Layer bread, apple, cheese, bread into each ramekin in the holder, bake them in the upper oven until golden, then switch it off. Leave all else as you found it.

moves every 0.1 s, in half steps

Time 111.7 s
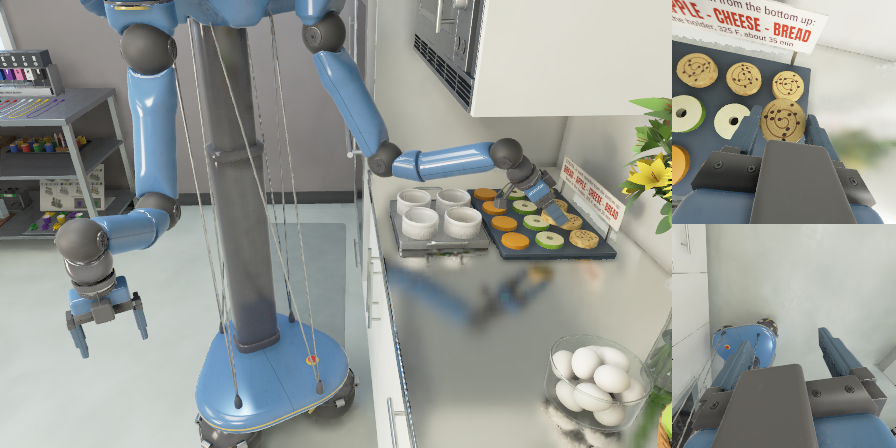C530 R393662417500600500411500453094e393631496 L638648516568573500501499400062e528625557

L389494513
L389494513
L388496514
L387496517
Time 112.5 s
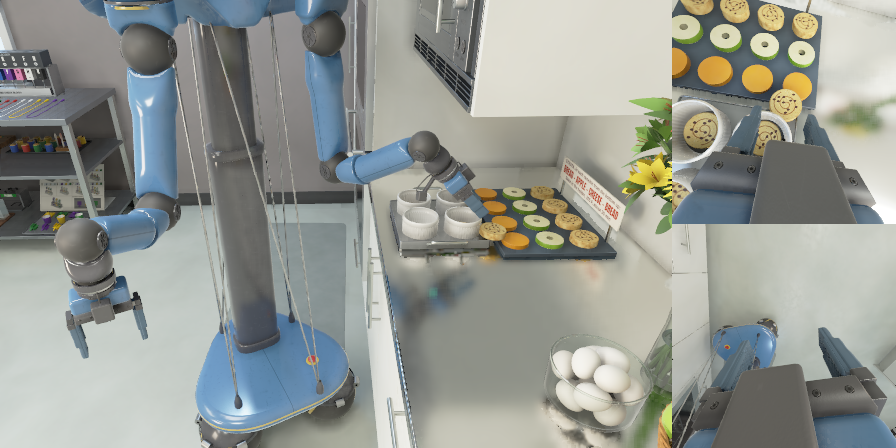C530 R393662417500600500412500453094e393630496 L589645521569573500501500400062e495636574

L387504520
L388508522
L401514521
L417518519
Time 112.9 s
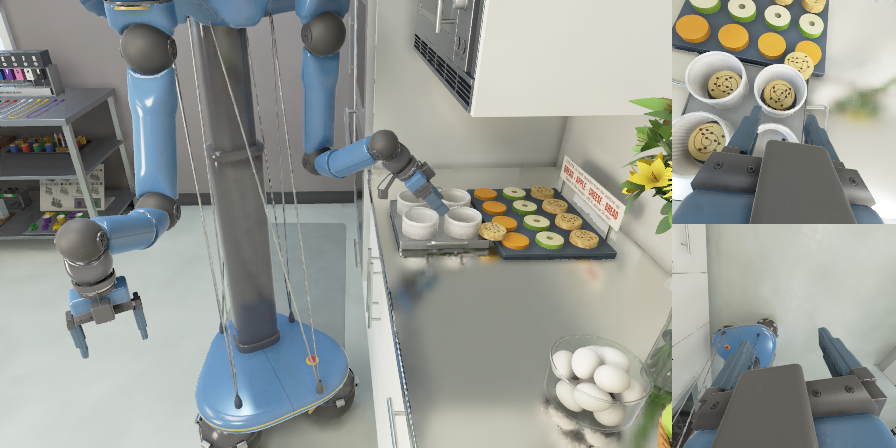C530 R393662417500600500412500453094e393630496 L566646525569573501501500400062e483636588

L440526513
L465530508
L485520504
L495508504
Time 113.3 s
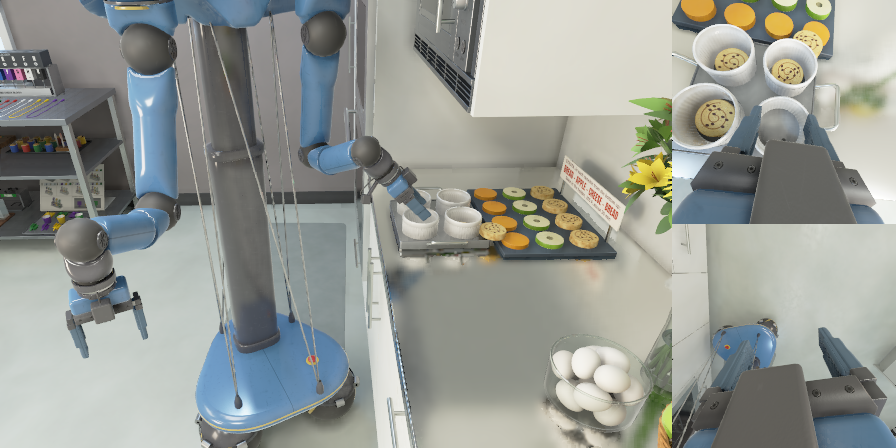C530 R393662417500600500412500453094e393630496 L558650527569573501501500400062e480635596

hold
hold
L498490501
L501474502501500502503
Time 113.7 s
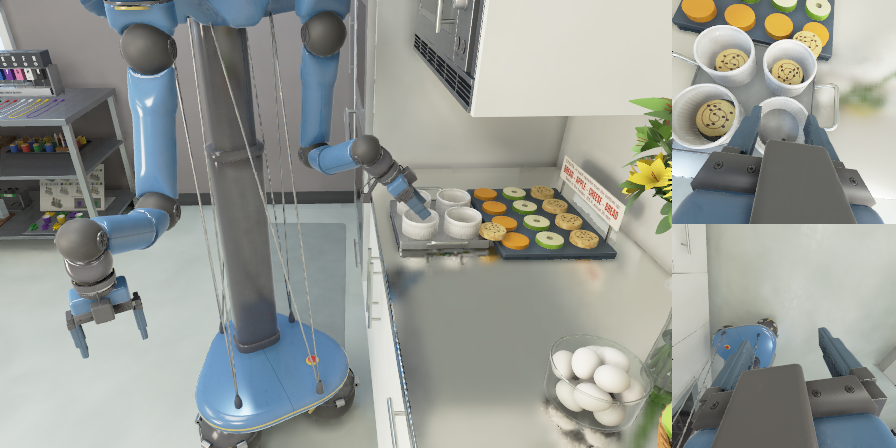C530 R393662417500600500412500453094e393631496 L558649527568573501501500400062e480635596

L513454500501498504500
L532444495502498506513
L563472492505498512500
L591508488504498517506
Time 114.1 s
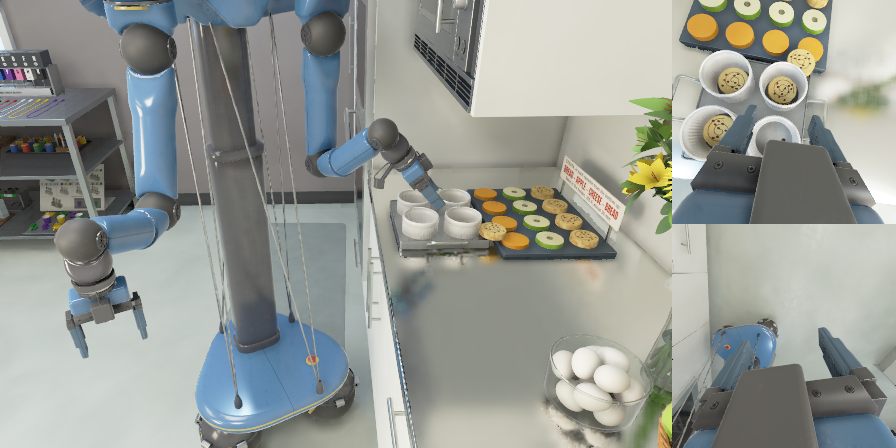C530 R393662417500600500412500453094e393630496 L568641525563578503502502400078e486637583

L604524488502502519500
L606528488500506518500
L603530490500510518500
L598530490499514521500
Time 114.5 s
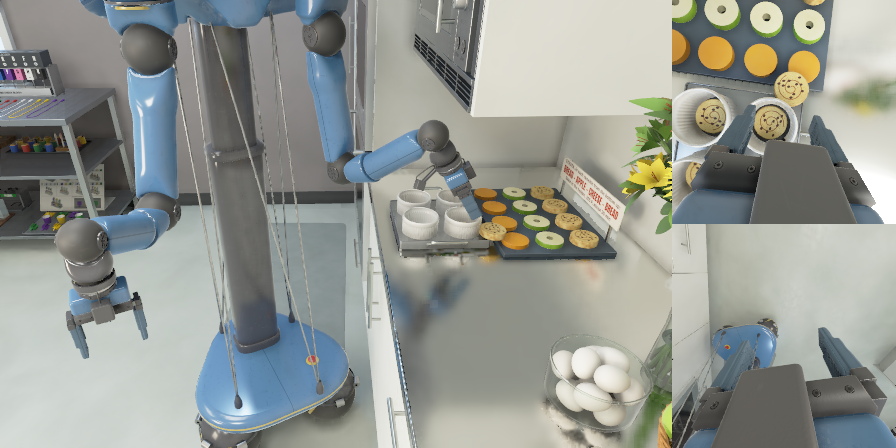C530 R393662417500600500412500453094e393631496 L591647522551586501496503400078e502635569

L582528490498516520500
L565524494497514515500
L543520496498510510500
L526514500497506505500
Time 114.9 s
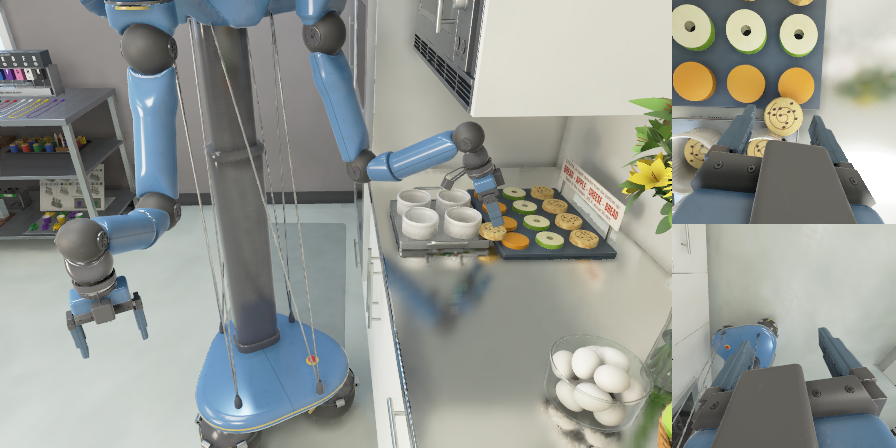C530 R393662417500600500412500453094e393631496 L604652520541591495487501401078e515631564

L510508500
L501502502
hold
hold
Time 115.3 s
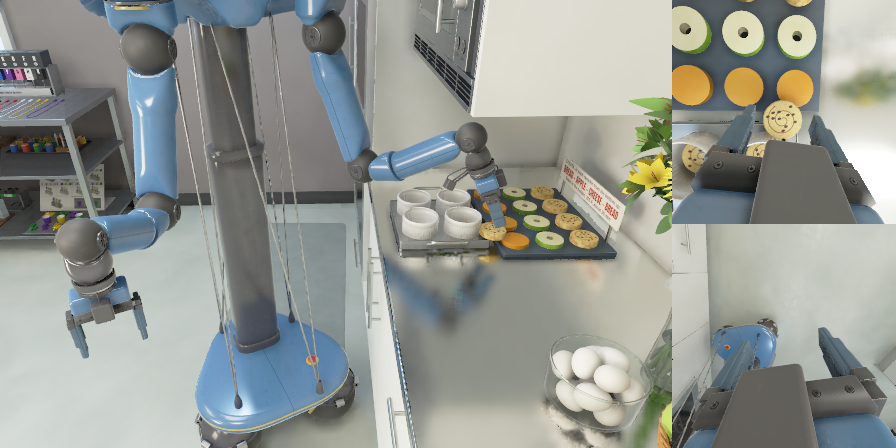C530 R393662417500600500412500453094e393631496 L605652520541591494487500401078e516631563

L501520502498500504500
L504536499497500505500
L503538500495500504500
L498536501
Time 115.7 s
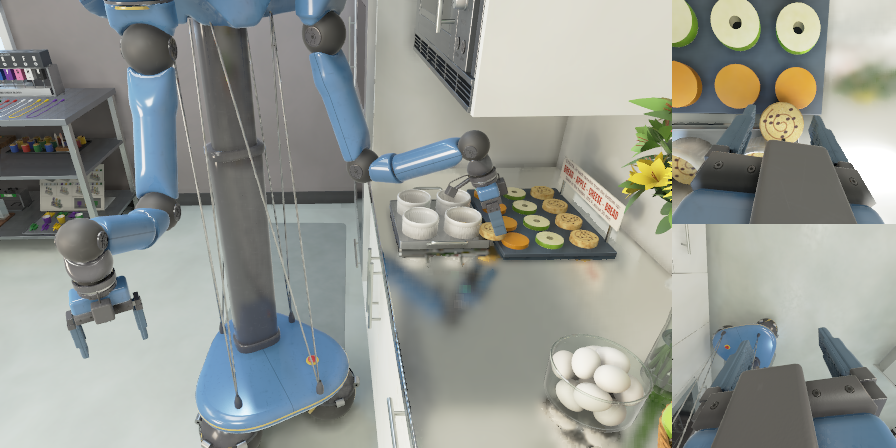C530 R393662417500600500412500453094e393631496 L605659519538592492487497401078e516631564

L496530501
L496522501
L498512501
L500506503
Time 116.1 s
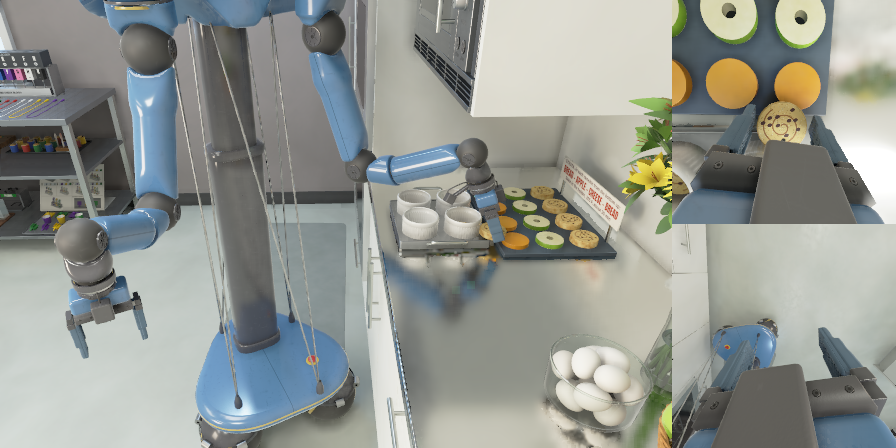C530 R393662417500600500412500453094e393631496 L605663519538592492487497401078e515632565

hold
L498500504500500500484
hold
hold
hold
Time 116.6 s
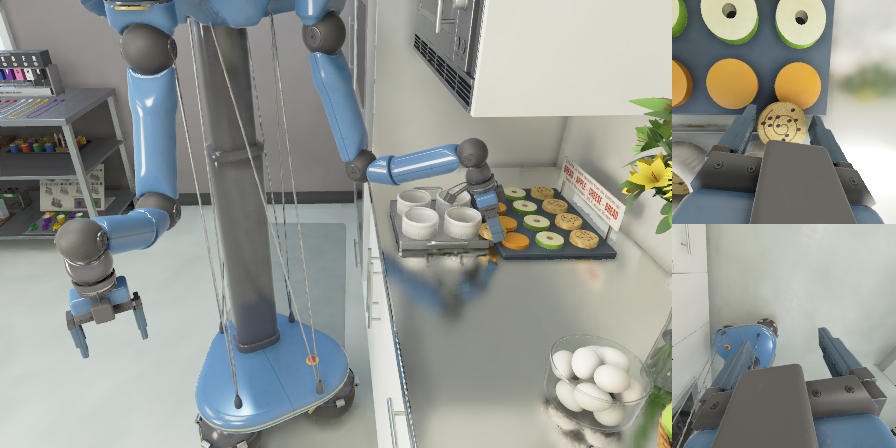C530 R393662417500600500412500453094e393631496 L605663519538592492487497401070e514632565

hold
L500502503500500500494
hold
hold
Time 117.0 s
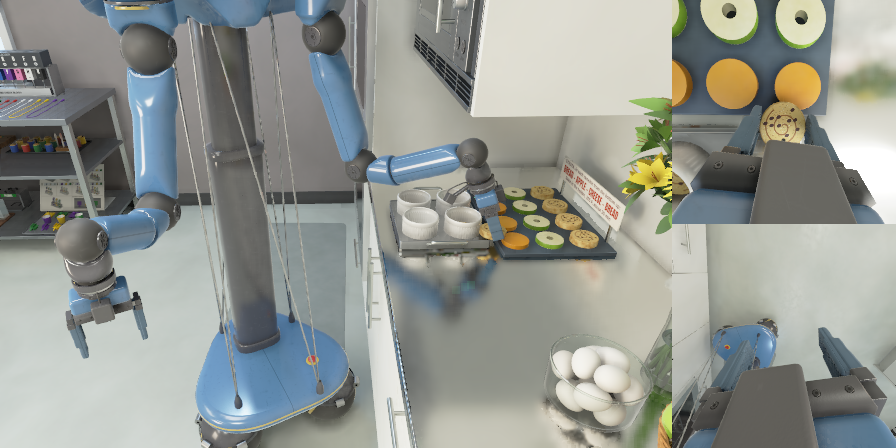C530 R393662417500600500412500453094e393630496 L605663519538592492486497401061e515632565

hold
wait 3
L500502503500500500503
hold
hold
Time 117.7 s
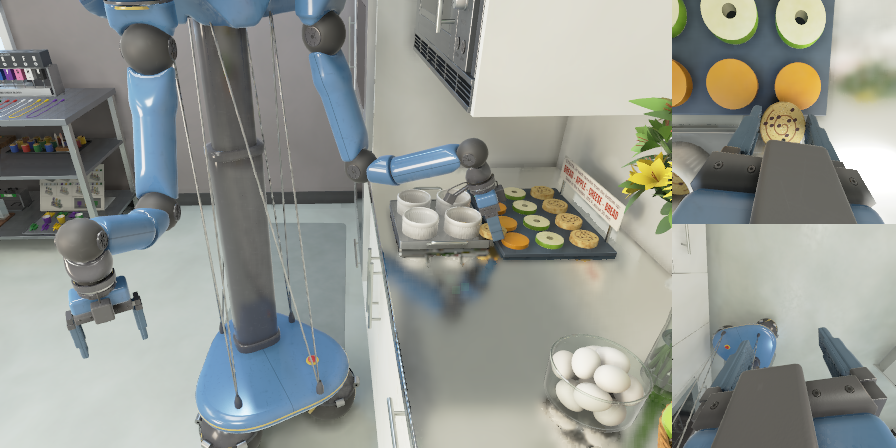C530 R393662417500600500412500453094e393631496 L605663519538592492486497401062e515632565

hold
L498498501
L501492502500500500497
L506486501500500500509
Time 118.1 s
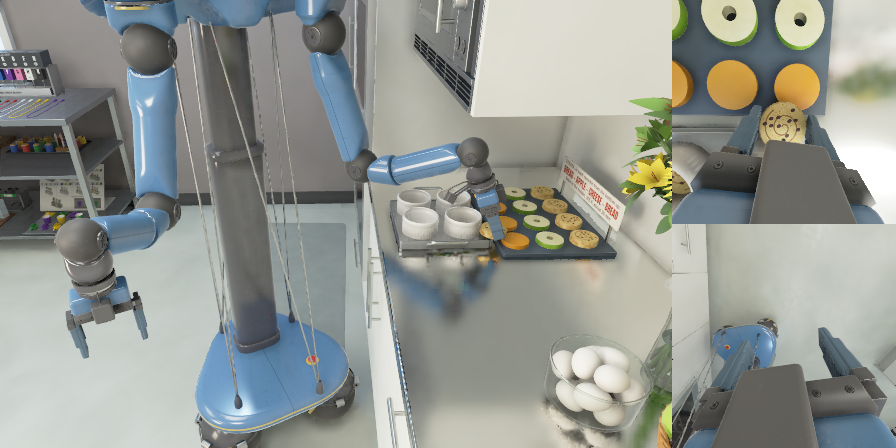C530 R393662417500600500412500453094e393631496 L605662519538592493486498401063e515632565

L506476501
L503464500
L501454502502500499500
L500452503502500496500
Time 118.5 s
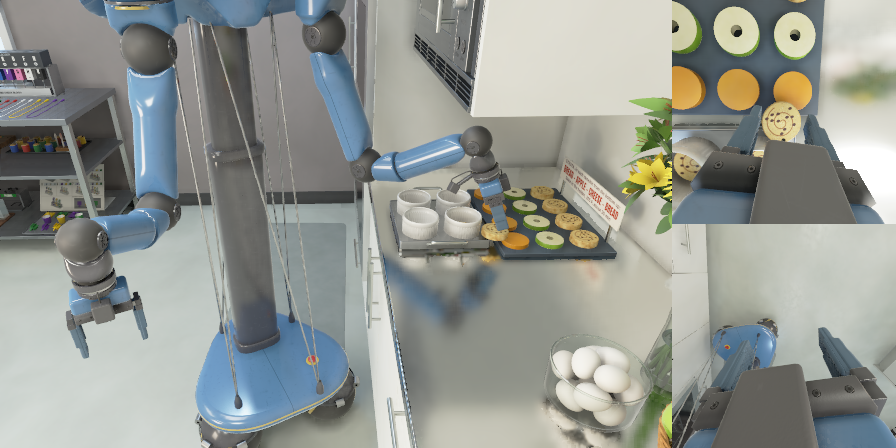C530 R393662417500600500412500453094e393631496 L606653518539592493486498401062e518630563

L498462504502500496500
L495476504503500497500
L484488506
L465496508500502500500
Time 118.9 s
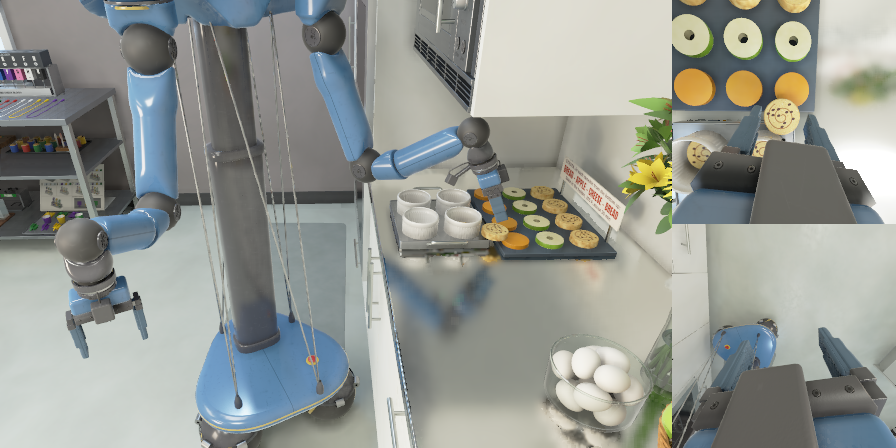C530 R393662417500600500412500453094e393630496 L604648519540591494486500401062e518630562

L440498513500504500500
L420496516500504500500
L403496517500506500500
L393498521500506500500
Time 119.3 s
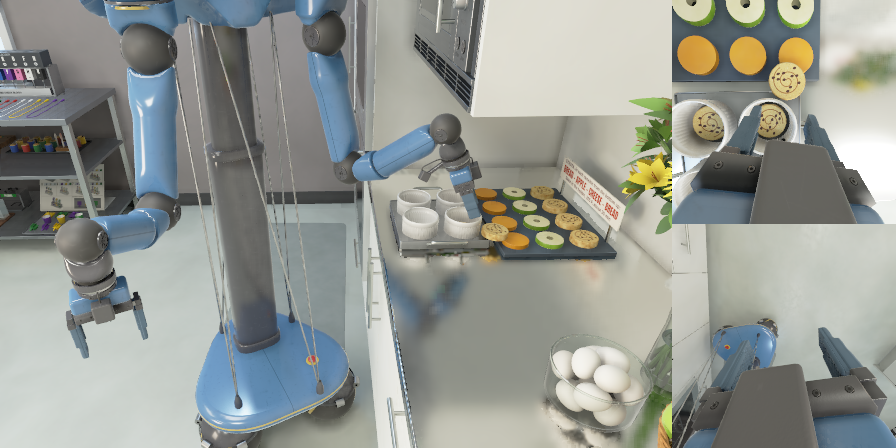C530 R393662417500600500412500453094e393631496 L589647521540591493483500402062e506634567

L390500520500504500500
L393504521498504501500
L403510517498506501500
L419516515501506502500
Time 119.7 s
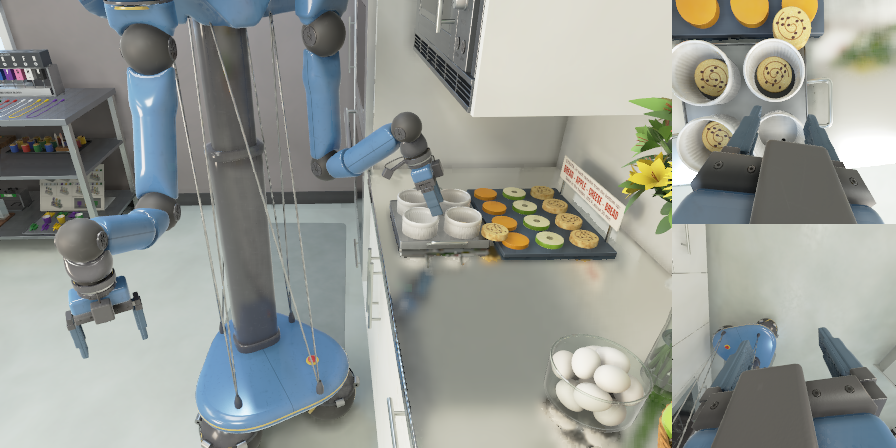C530 R393662417500600500412500453094e393631496 L564648525540591491478500402062e490637578

L445522512501504502500
L468526508
L485520504
hold
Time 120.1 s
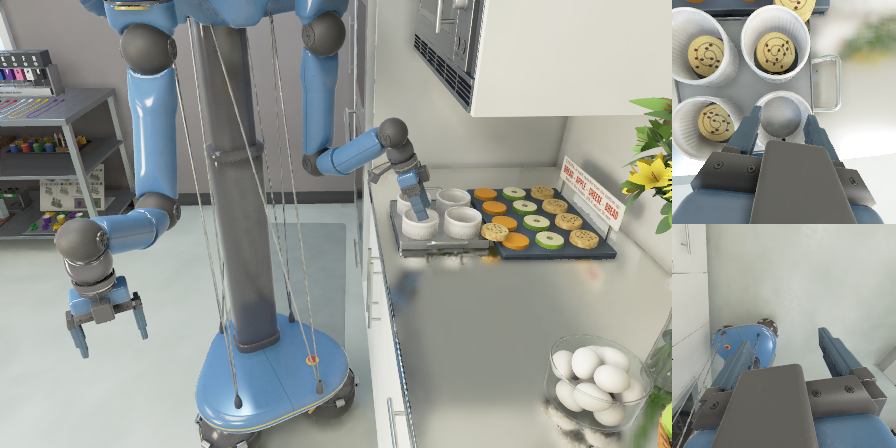C530 R393662417500600500412500453094e393630496 L558652526540591491477500403062e483636585

hold
hold
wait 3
L499502506
hold
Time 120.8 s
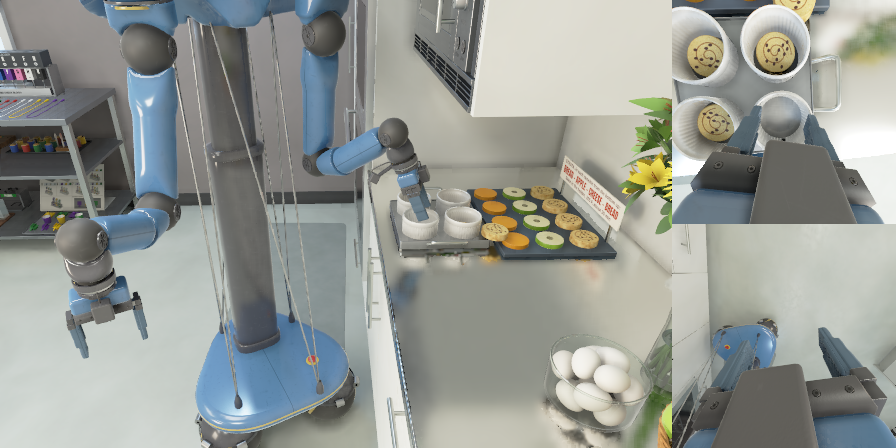C530 R393662417500600500412500453094e393631496 L558652526539591491477500403062e483636585

hold
hold
L500488503
L501474502499502498503
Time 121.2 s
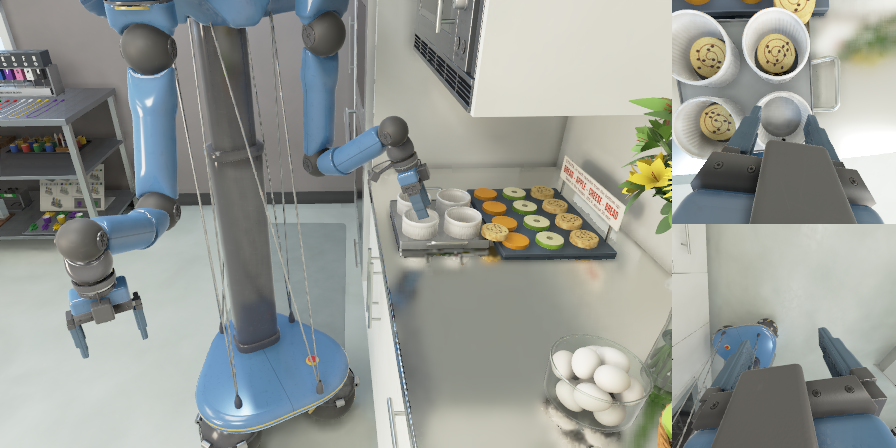C530 R393662417500600500412500453094e393631496 L558649526540591490477500403062e484636585

L514454499497502497500
L535444495498504494512
L568470488498506491500
L595506484498508491506
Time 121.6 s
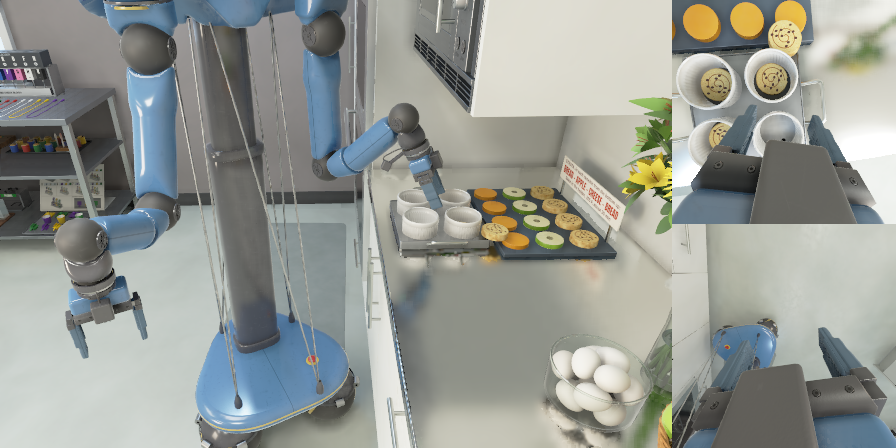C530 R393662417500600500412500453094e393630496 L568642524544589487473500404078e491637578

L605526483501508494500
L605530486503508500500
L604530488504510505500
L602528489502512506500
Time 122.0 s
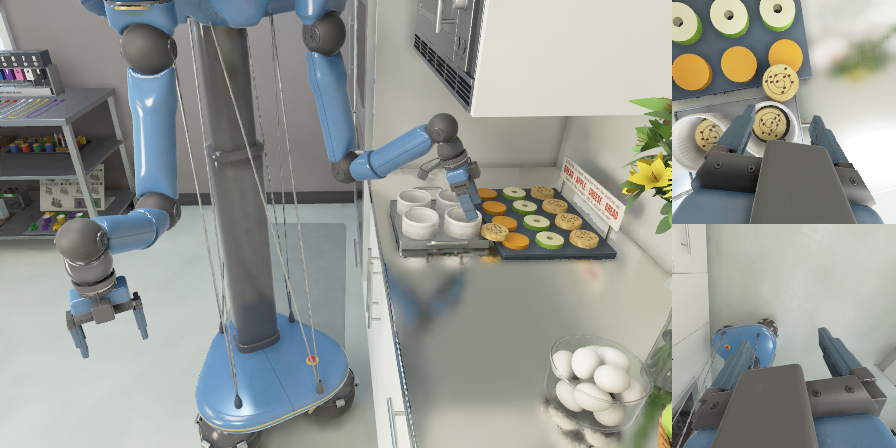C530 R393662417500600500412500453094e393631496 L592648520541590486466501406078e504635569

L588524490501510507500
L569522493501508504500
L545516494500506503500
L527510498498504501500
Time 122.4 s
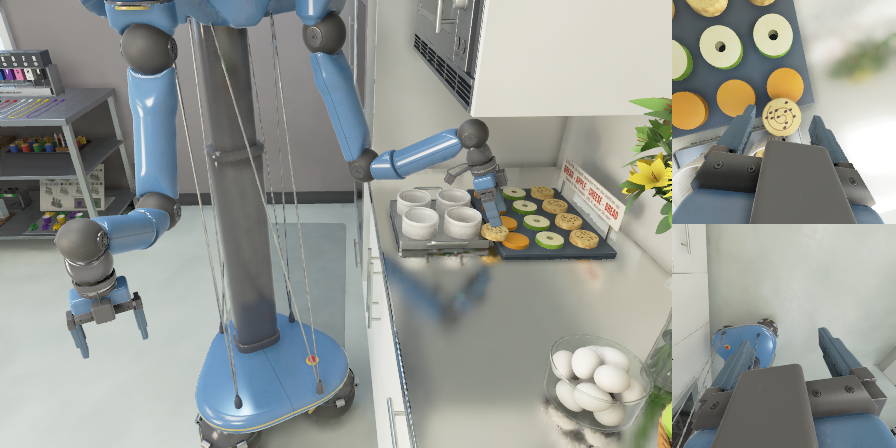C530 R393662417500600500412500453094e393631496 L605651518537591485461500408078e517631565

L511504501
hold
hold
L497518503
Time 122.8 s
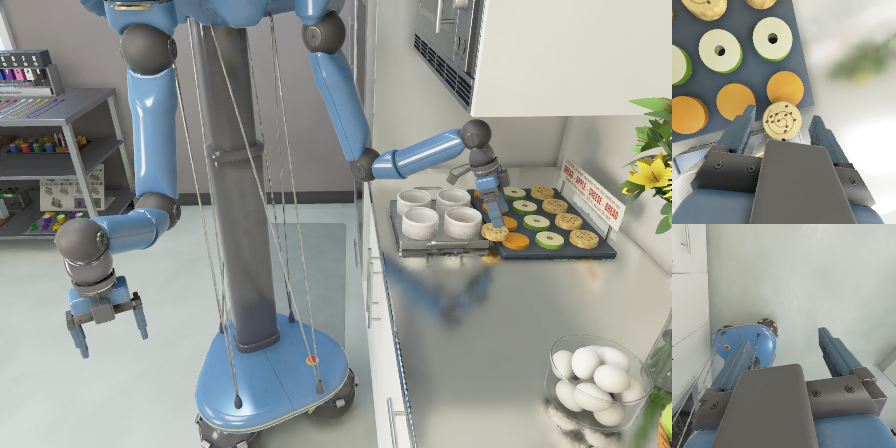C530 R393662417500600500412500453094e393631496 L606652518537591484460500408078e518631565

L496534501
L494538502
L497536503
L498532501
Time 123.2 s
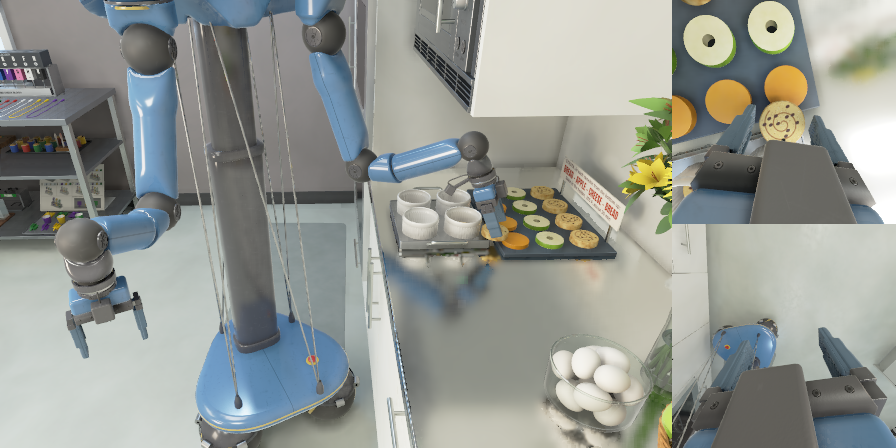C530 R393662417500600500412500453094e393631496 L606660518537591484461500408078e515632566

L497526503
L498516504
hold
hold
L498500501500500500482
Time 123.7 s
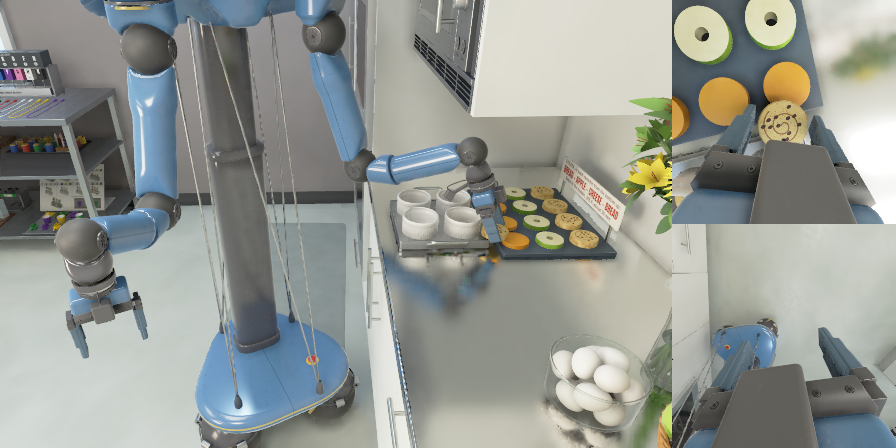C530 R393662417500600500412500453094e393631496 L606663518537591484461500408078e514632566

hold
L500500503
hold
hold
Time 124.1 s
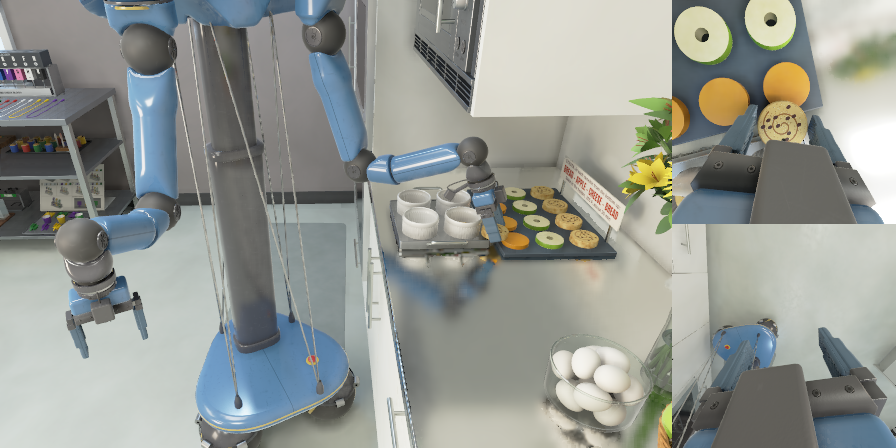C530 R393662417500600500412500453094e393631496 L606663518537591484461500408067e514632566

hold
hold
hold
hold
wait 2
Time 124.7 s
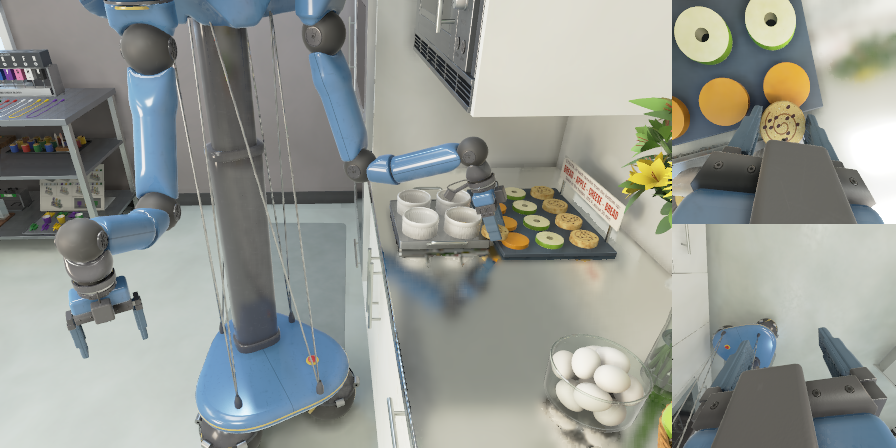C530 R393662417500600500412500453094e393631496 L606663518537591484461500408061e514632566

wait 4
L500494503
L501484502
L503476500
L501472502
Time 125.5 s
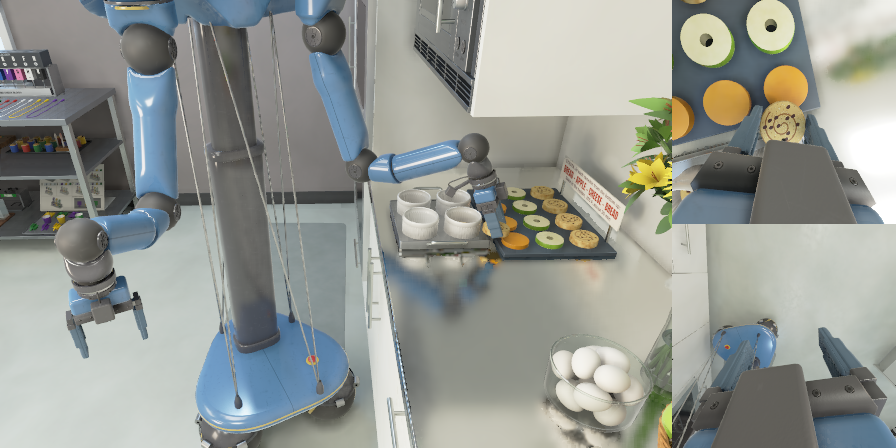C530 R393662417500600500412500453094e393631496 L606660518537591484461500408061e515632566

L500476503
L500484503
L500492503
hold
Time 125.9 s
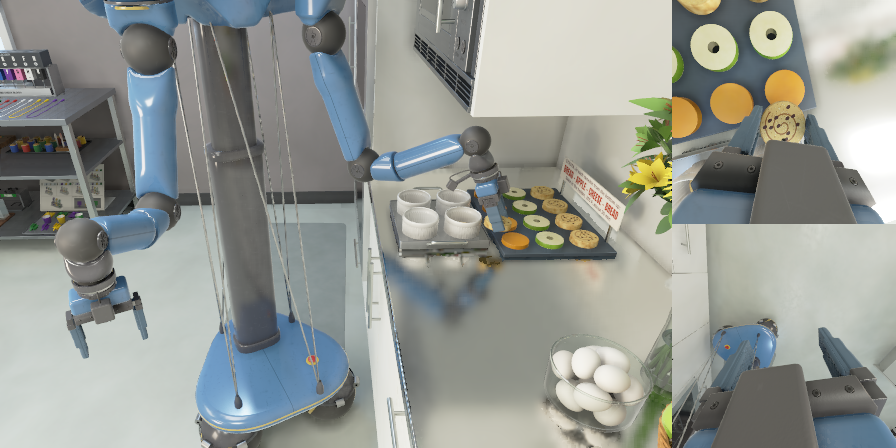C530 R393662417500600500412500453094e393631496 L606656517537591484461500408061e517631565

hold
L495482504500498500500
L490462503500496500500
L472458507500496500500
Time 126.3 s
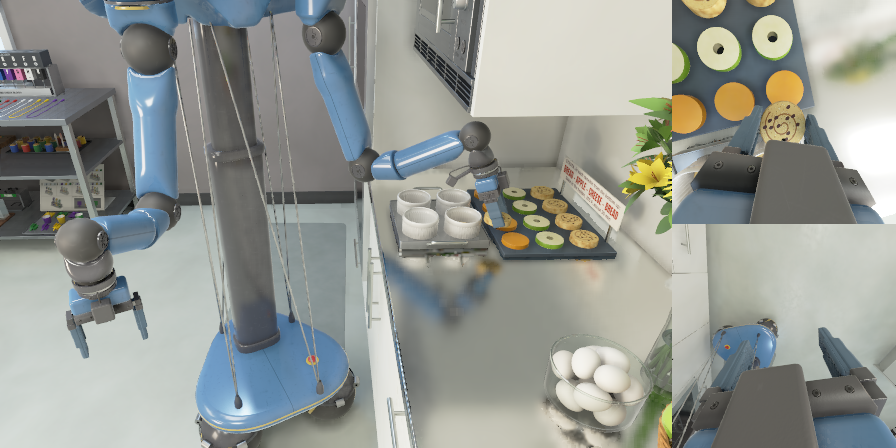C530 R393662417500600500412500453094e393630496 L606651518538591485462500408061e517631564

L448468512500494500500
L426480517500492500500
L413486520500492500500
L404494522500492500500
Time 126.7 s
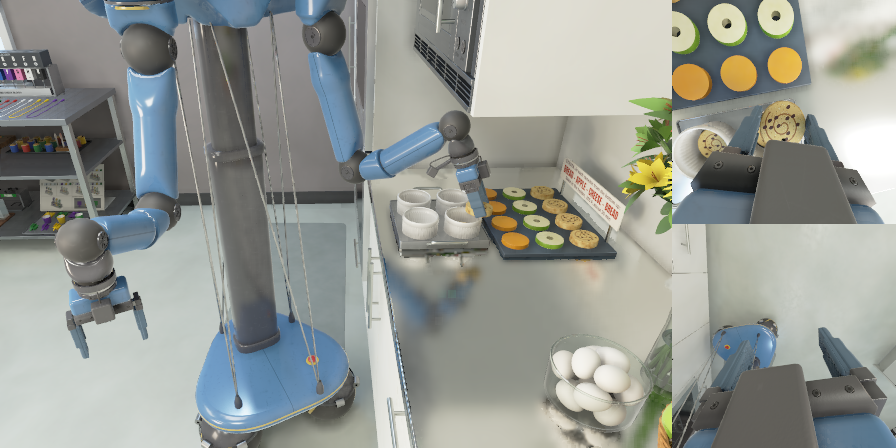C530 R393662417500600500412500453094e393631496 L591646520538591486467500406061e508634567

L401500521500492500500
L401506521500492500500
L404510522500492500500
L414516519498494501500
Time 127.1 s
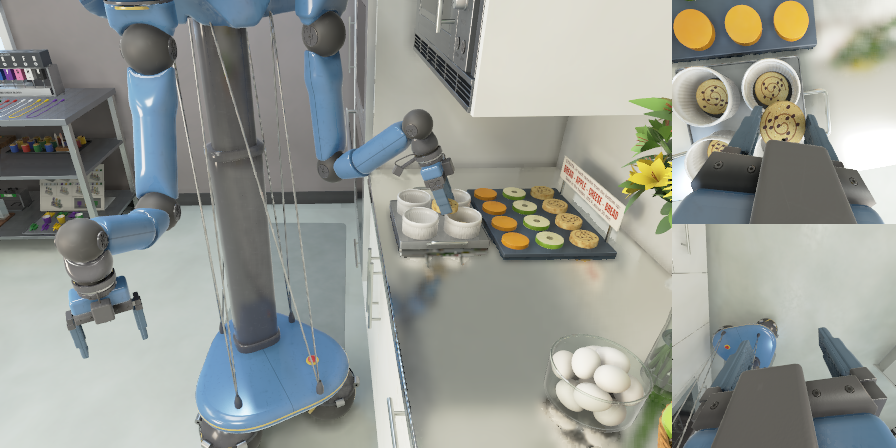C530 R393662417500600500411500453094e393631496 L572646524540591489472500404061e493637576

L427520516498494501500
L449526511501494502500
L469528507
L485520504500498500500
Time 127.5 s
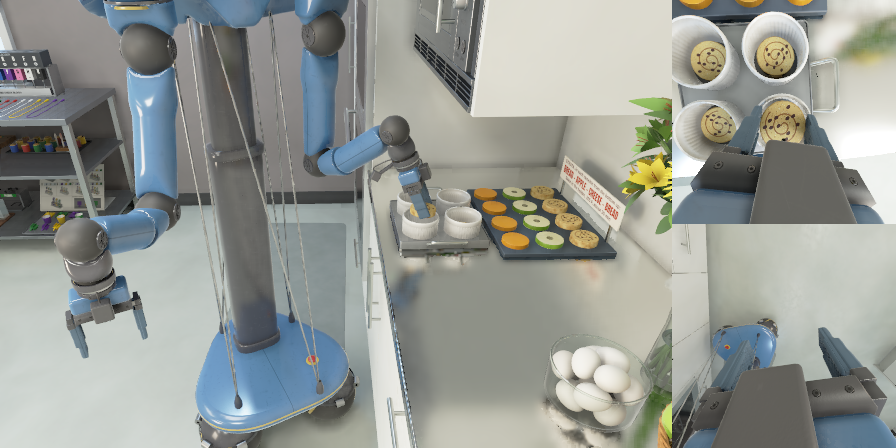C530 R393662417500600500412500453094e393630496 L558651526540591491476500403061e484636585

hold
hold
hold
L500500503498500501518
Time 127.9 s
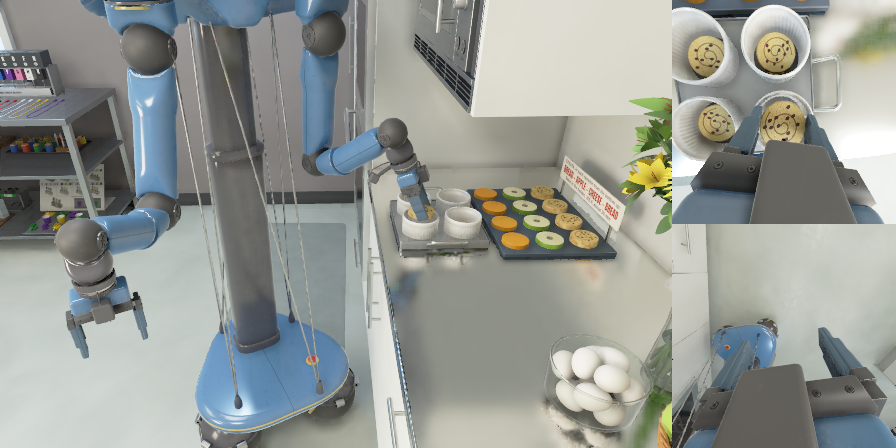C530 R393662417500600500412500453094e393630496 L558652526540591491477500403061e483636585

hold
hold
hold
hold
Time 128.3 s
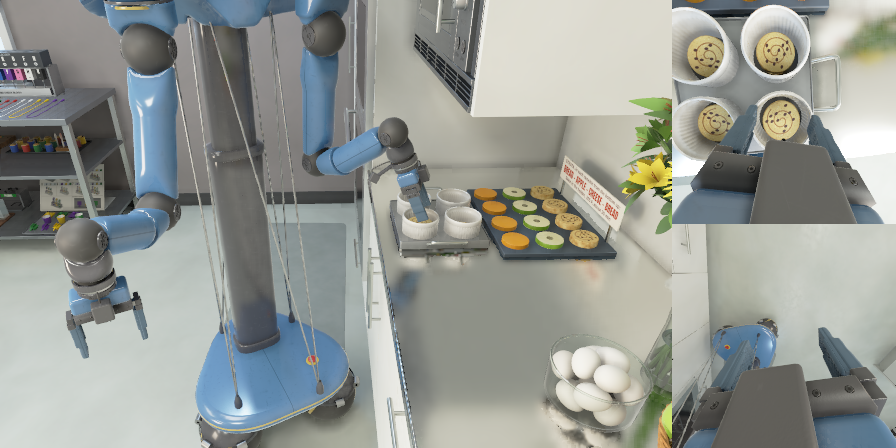C530 R393662417500600500412500453094e393630496 L558651526539591490477500403078e483636585

hold
L501492504
L506474508500498500500
L522466518500496500500
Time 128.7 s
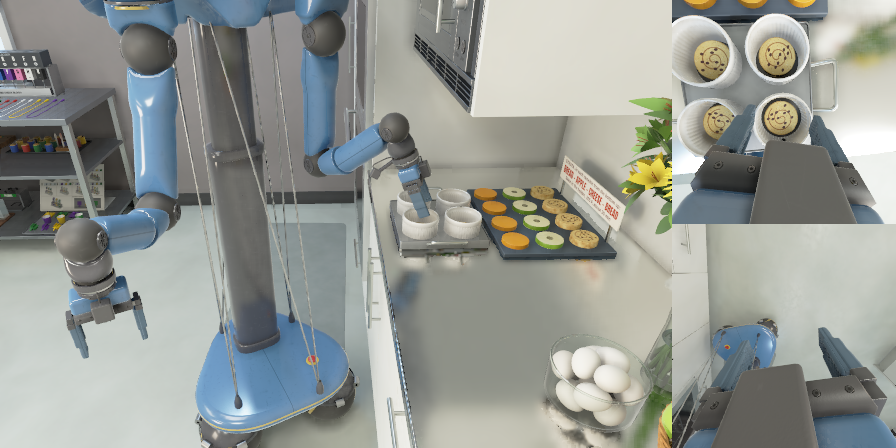C530 R393662417500600500412500453094e393631496 L559647527540591491478500403079e484636584

L545470530500494500500
L565484545500494500500
L579498559500494500500
L586510567500492500500
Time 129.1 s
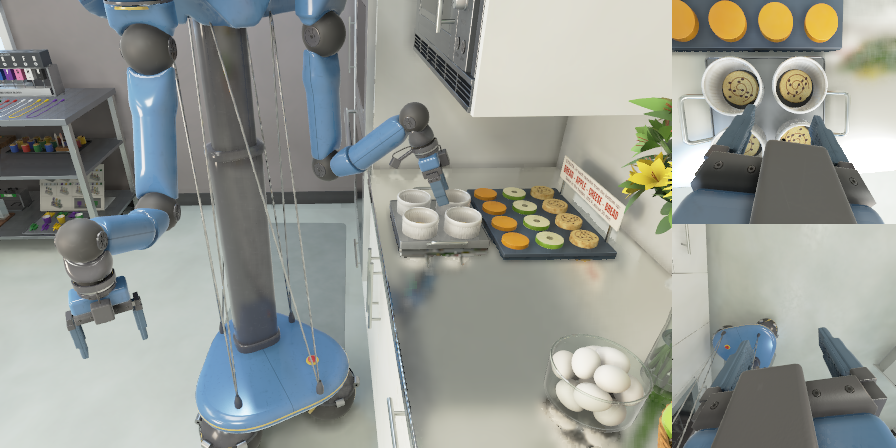C530 R393662417500600500412500453094e393631496 L574645537540591492482499402079e491637578

L588518570502492499500
L587522571502492499500
L585524572500492500500
L582526572500492500500
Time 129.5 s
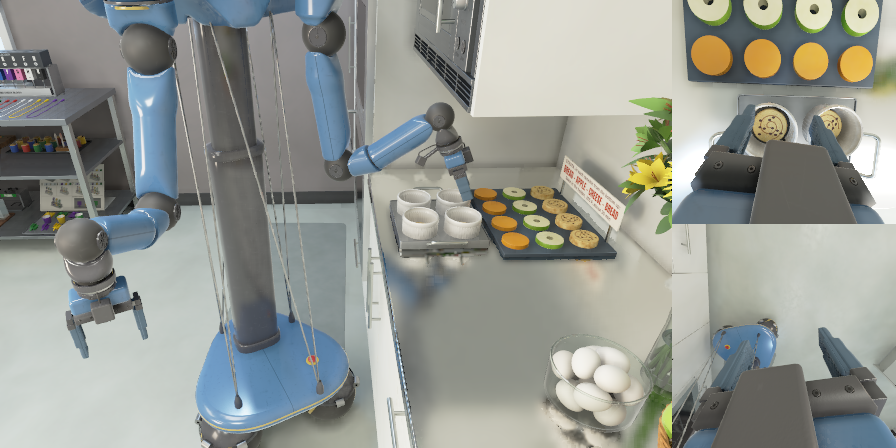C530 R393662417500600500412500453094e393630496 L593649552540592495488499401079e500636576

L584526571502492499500
L585524570502490499500
L587522568500490500500
L590520566500492500500
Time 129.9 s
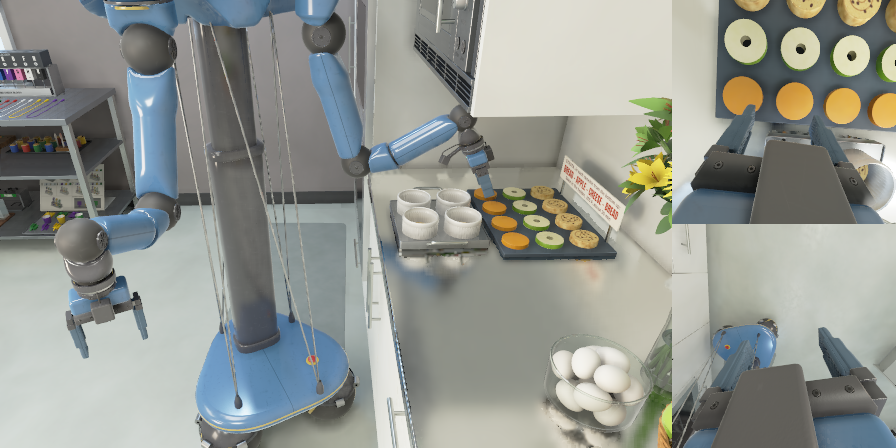C530 R393662417500600500412500453094e393630496 L612654567540592497495500400079e512634577

L592518562502494499500
L595518559500494497500
L595516556499494498500
L583514548500494500500
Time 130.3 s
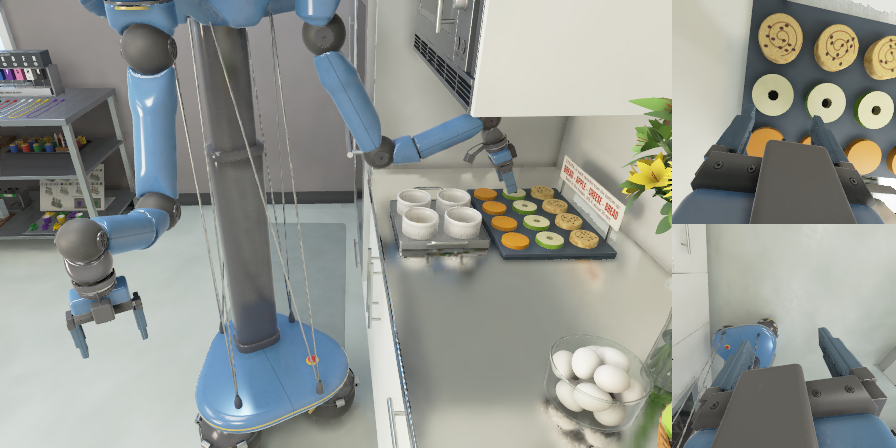C530 R393662417500600500412500453094e393631496 L630657578540591499498499400079e529628580

L563510536502494499500
L539508522
L515504509
hold
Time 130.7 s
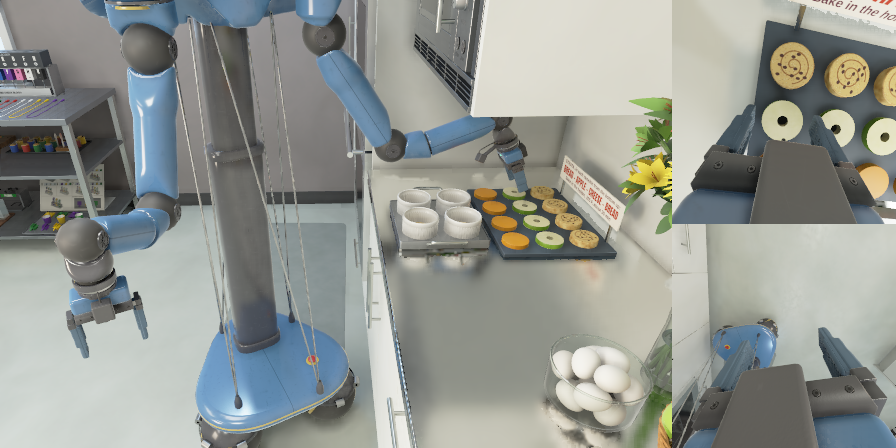C530 R393662417500600500412500453094e393630496 L640658584541591500501500400079e537623582

hold
hold
hold
L500502500
hold
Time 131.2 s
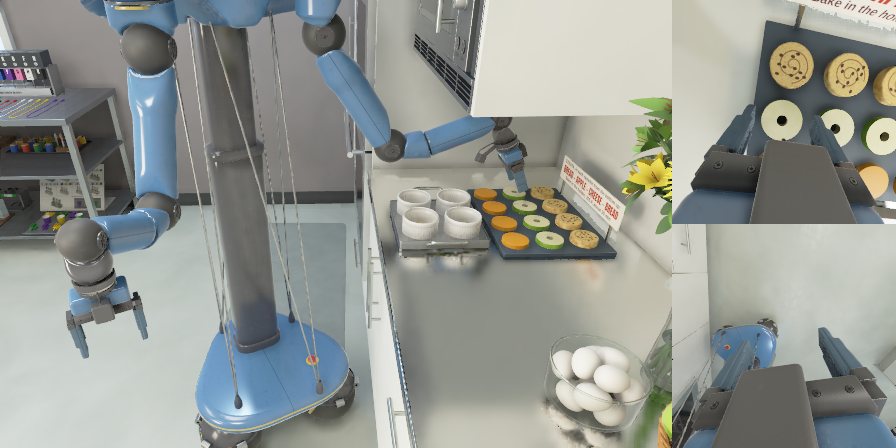C530 R393662417500600500412500453094e393631496 L640658583541591501501500400079e536623582

hold
hold
L498518501
L498534501
